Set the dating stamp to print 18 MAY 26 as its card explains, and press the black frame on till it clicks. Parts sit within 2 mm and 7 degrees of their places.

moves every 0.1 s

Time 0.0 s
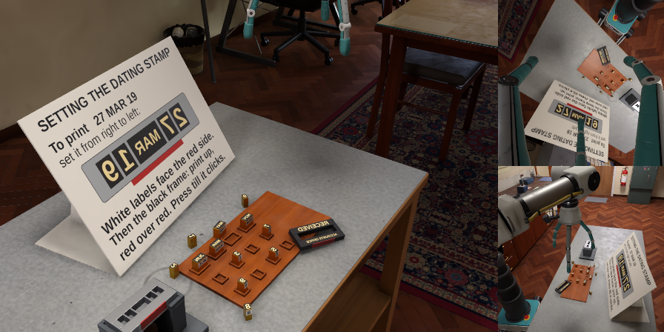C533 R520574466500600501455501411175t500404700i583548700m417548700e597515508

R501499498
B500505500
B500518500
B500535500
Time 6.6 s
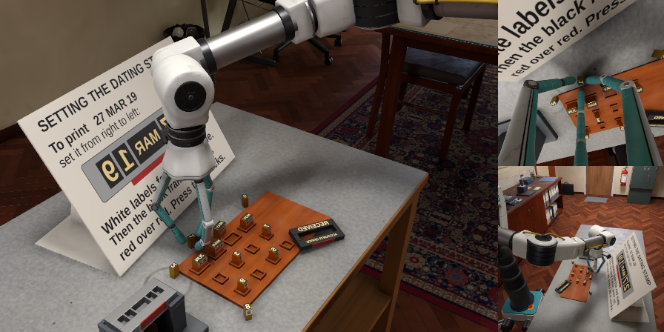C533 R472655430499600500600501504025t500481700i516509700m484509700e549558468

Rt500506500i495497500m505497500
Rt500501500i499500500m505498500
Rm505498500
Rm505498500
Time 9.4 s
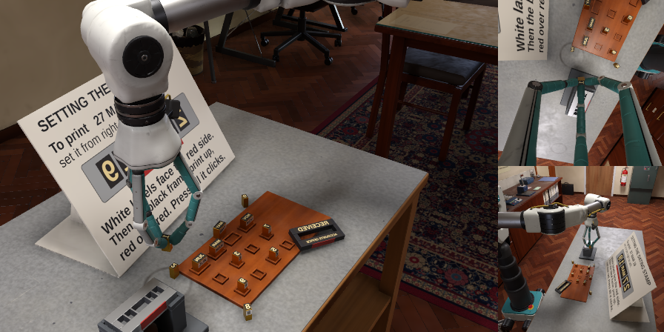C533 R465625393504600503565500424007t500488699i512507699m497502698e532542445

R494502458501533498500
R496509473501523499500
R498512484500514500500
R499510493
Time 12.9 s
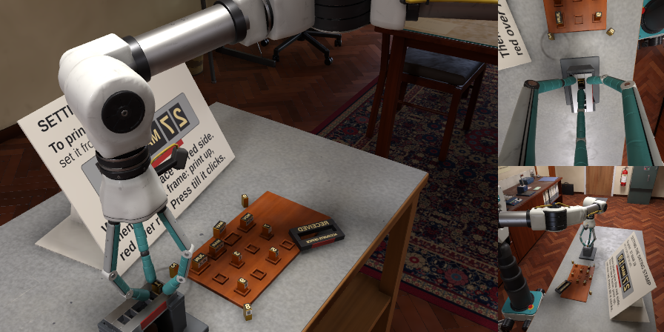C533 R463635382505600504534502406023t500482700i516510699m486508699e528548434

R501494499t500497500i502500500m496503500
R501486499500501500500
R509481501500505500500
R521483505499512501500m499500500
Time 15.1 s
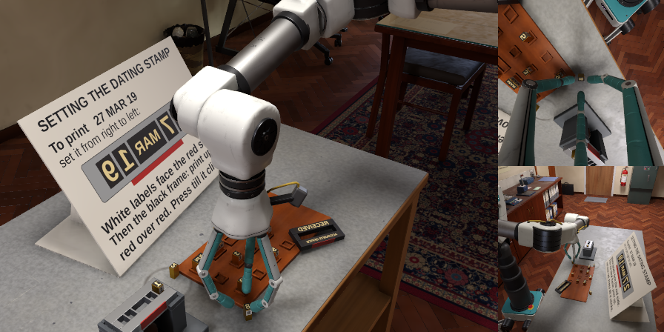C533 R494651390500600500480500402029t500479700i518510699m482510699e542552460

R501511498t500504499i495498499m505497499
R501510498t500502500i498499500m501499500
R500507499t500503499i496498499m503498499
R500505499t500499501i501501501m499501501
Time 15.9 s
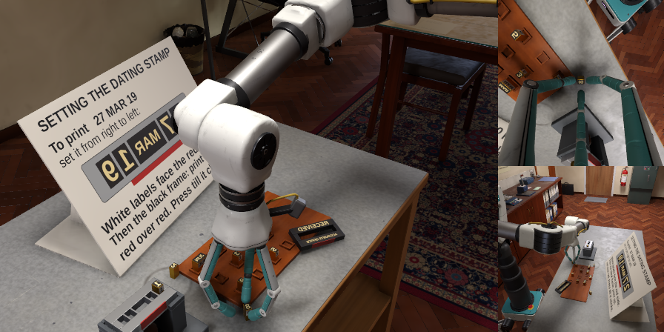C533 R494655390500600500480500402024t500481699i516509700m485509700e542554459

Rt500504501
Rt500504500i495497500m505497500
Rt500505500i499499500m505497500
Rt500501500m505497500
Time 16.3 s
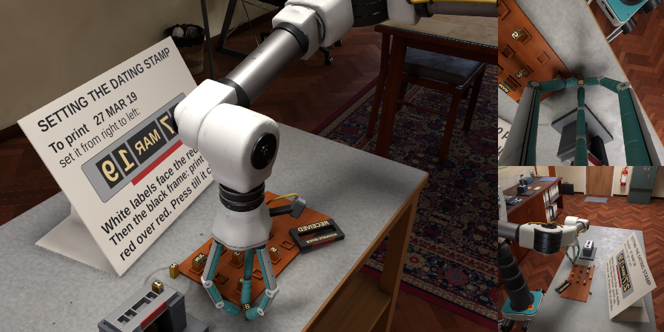C533 R494655390500600500480500402014t500486700i512507700m490506700e542554459

Rm505497500
Rm505497499
Rt500505498i496497498
Rt500509497i490494496m507496496
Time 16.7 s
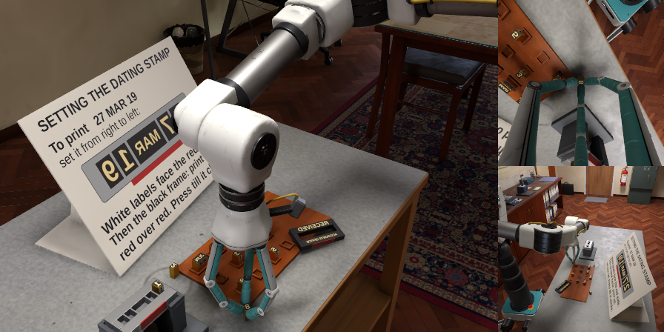C533 R494655390500600500480500402008t500487700i511508700m496502699e542554459

Rt500509497i490493496
Rm506496497
hold
hold
R501491499t500505499i494494498m503498499
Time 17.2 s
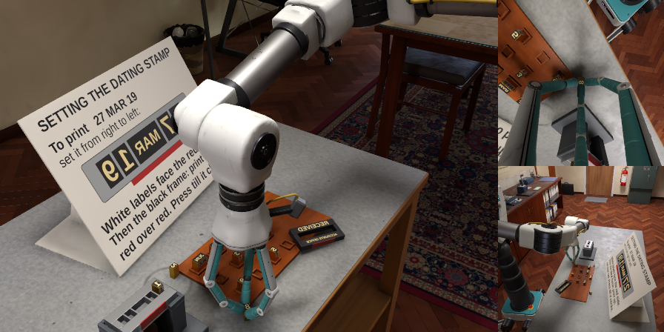C533 R494655390500600500480500402007t500488699i510508700m497502698e542554459

R500481498500499500500
R495467497500496499500
R488456494500491499500
R475449490500484498500
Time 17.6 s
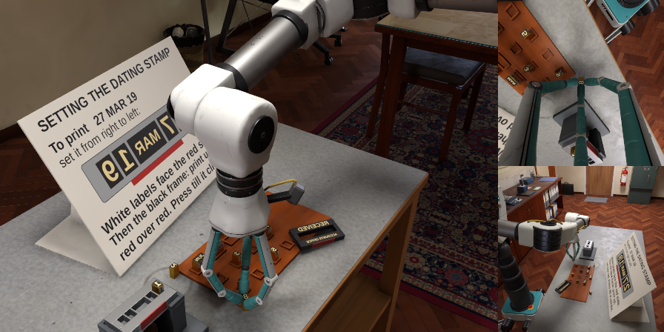C533 R493647389501600500483500401007t500487700i511508700m497502699e541550460

R464447486501478497500
R452450482501474497500
R445456479501471497500
R443465478501470497500t500506498i494493497m504498498
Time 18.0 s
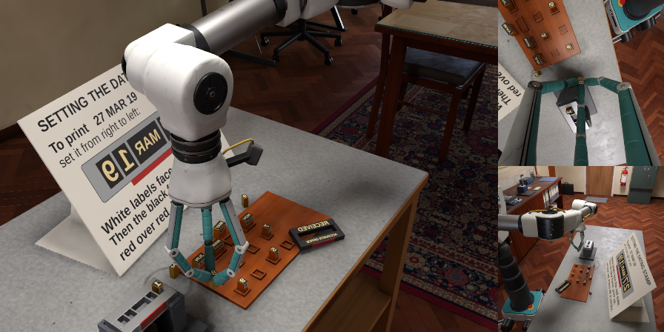C533 R480632385504600501508501400007t500487700i511508700m497502699e535544450

R446474479501471497500t500507498i493493497m505497498
R454485482502474498500i492492496m506497497
R464494486502477499500
R477504490501484499500
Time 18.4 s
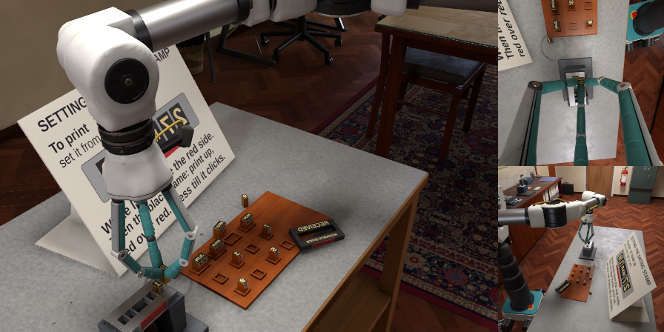C533 R466626380507600503534501406007t500488700i510507700m497502698e528543434

R487509494501490500500m505497498
R494509497
hold
hold
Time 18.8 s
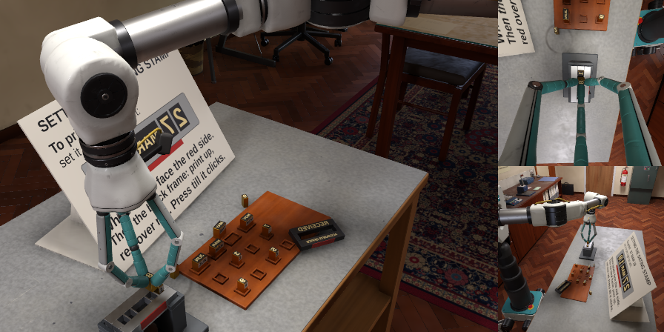C533 R461628379507600505545501410007t500488700i510507700m497502698e526545429

R501500499
hold
hold
R501501499501500501500
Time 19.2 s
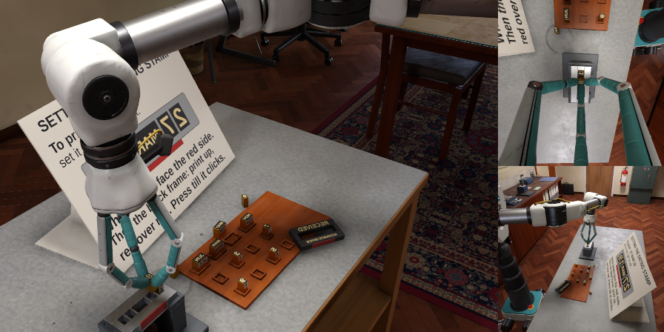C533 R461629379507600505545502411007t500488700i510507700m497502698e526545430

R501504498503501501500
R501506498
R501507497
R501507498
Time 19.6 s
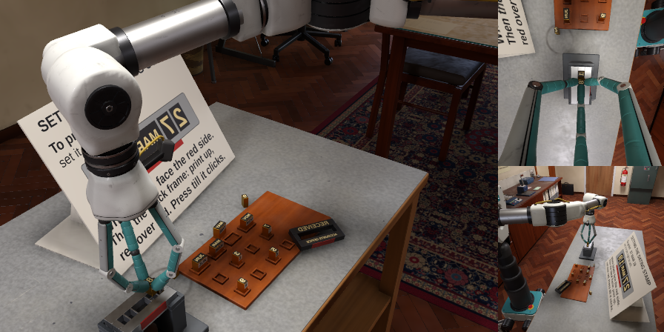C533 R461631379506600508544504410007t500488700i510507700m497502698e526545429

R501507499
R501506499
R500506499
R500505499
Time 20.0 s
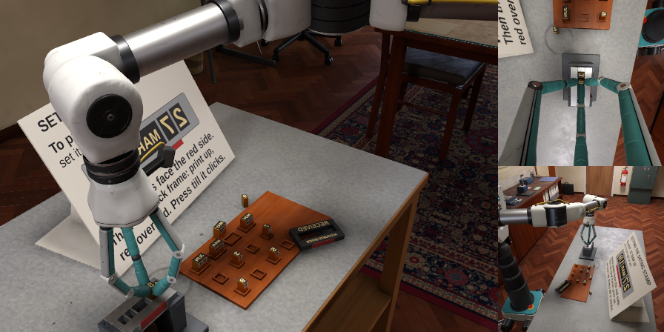C533 R461633379506600508544504410007t500488700i510507700m497502698e526546428

R500505499t500508497i492491496m505498498
R501504499
R501504499
hold
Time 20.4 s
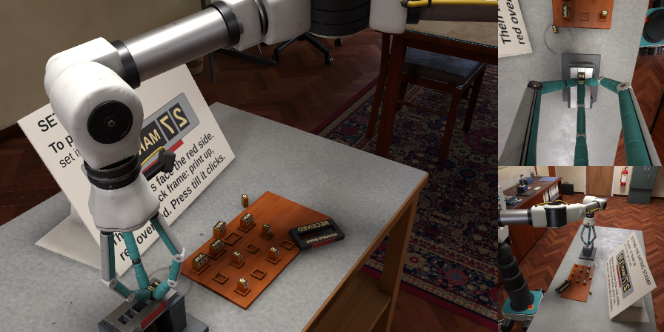C533 R461635379506600508544504410006t500488699i511507700m497502698e526547428

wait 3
Rt500504499i496495498m502499499
Rt500499500i500500501m500500501
Ri501500500m499500500
Rt500498500i501501500m499501500
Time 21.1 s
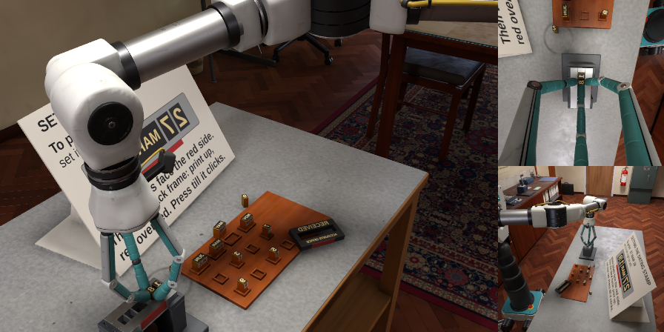C533 R461635379506600508544504410009t500486699i512508700m496503699e526547428

Rt500498500i502501499m498501499
Rt500497500i503501500m497502500
Rt500496500i504501500m491505501
Rt500498500m491505501
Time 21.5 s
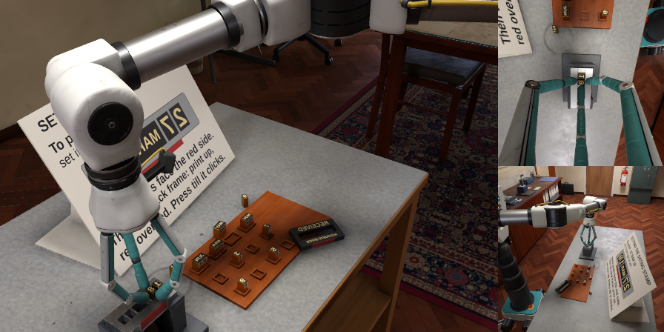C533 R461635379506600508544504410016t500483699i514510700m492505699e526547428

Ri501500500m493504501
Rm496502500
R501494498t500497500i502501500m496502500
R501486499
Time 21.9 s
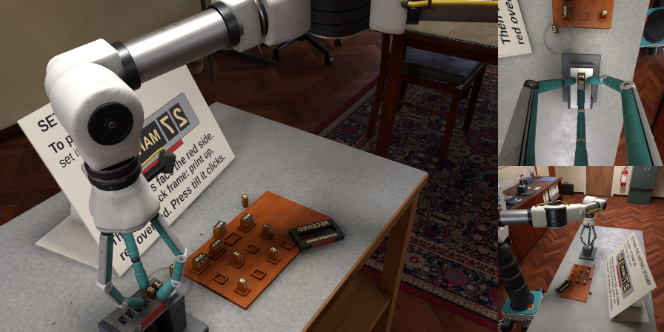C533 R461635379506600508544504410023t500482699i516510700m485509699e526547428

R504480508500499501500
R510478525499498501500
R517482545498497502500m499500500
R524490561497497502500
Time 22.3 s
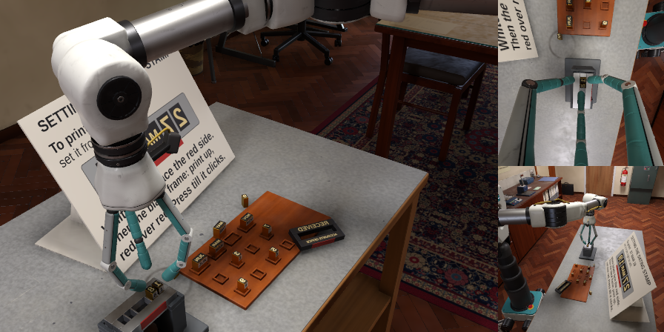C533 R463629384505600507545504411029t500479699i518511700m482510699e528544436

R527499571497496502500
R529506575497496502500
R529511576
R529516575498497501500
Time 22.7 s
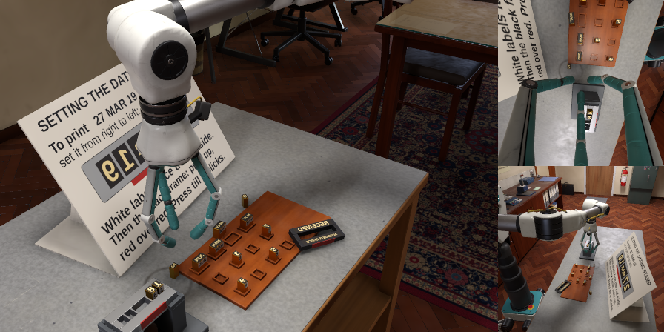C533 R471630407502600504549503413029t500479699i518511700m482510699e540543458

R528520570498497501500e544508553
R526524565498496501500e541510545
R522527555498497501500
R517529542498497501500
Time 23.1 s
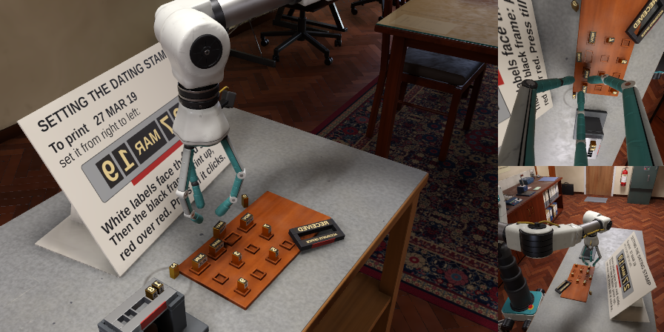C533 R478636426501600502551501414029t500479699i518511700m482510699e553546473

R512529528
R507525515
R504518506
R502510502
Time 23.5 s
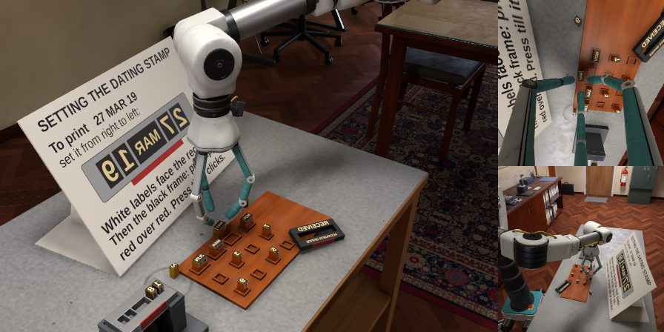C533 R482645435500600500553500415029t500479699i518511700m482510699e558550477

R501504500
hold
hold
hold
R500503498
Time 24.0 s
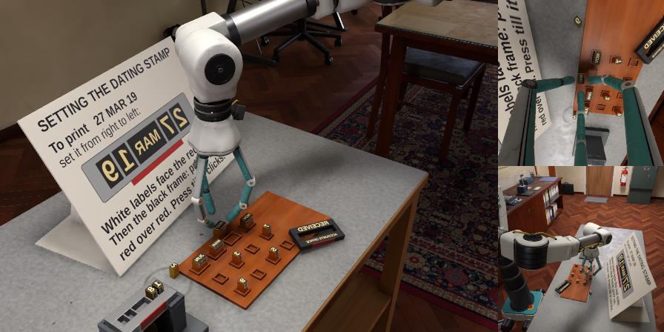C533 R482647435500600500553500415029t500479699i518511700m482510699e558551477

R500507497
R500511497
R500512498t500502500i498498500m502499500
R500511498t500504499i495496498m505497499
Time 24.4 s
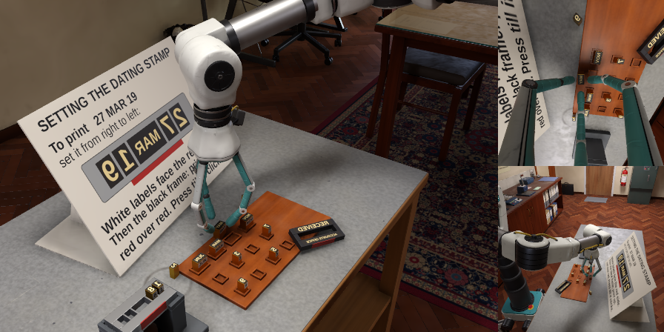C533 R482650435500600500553500415028t500480699i517511700m482510699e557552476

R501509499t500502500i498499500m502499500
R501506499t500503499i496498499m504498499
R501504499t500499501i502501501m499501501
hold
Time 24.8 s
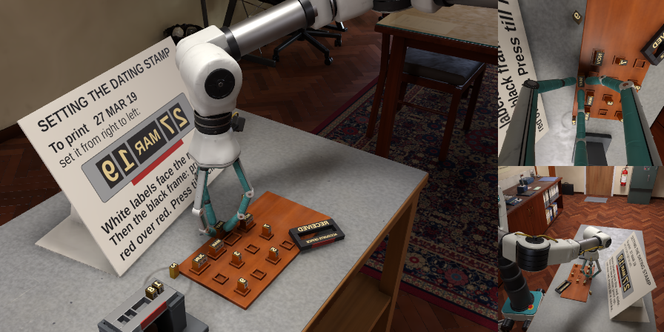C533 R482653435500600500553500415020t500483699i514508699m486508699e557554476

hold
hold
Rt500506500i495497500m505497500
hold
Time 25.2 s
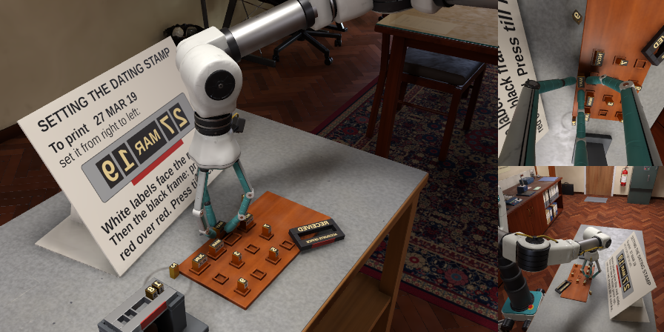C533 R482653435500600500553500415019t500485700i514508700m487508700e557554476

Rt500506500i495497500m505497500
Rt500501500i499500500m505497500
Rm505497499
Rm505497499
